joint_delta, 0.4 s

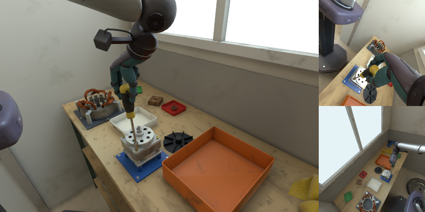R joints 66 42 37 79 4 90 -130, 416 -249 1135, -1 0 -100, -12 99 0, 24, tips 14 27 124, 24 67 126, 6 66 125, -10 43 56, -22 42 50. Torso joints 800. Base. Camera 221 -652 1360, 51 69 -51, 78 -62 -5

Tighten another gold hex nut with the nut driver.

R502498500507500495498485t502517495i499490497m500493497r500500500l501499501
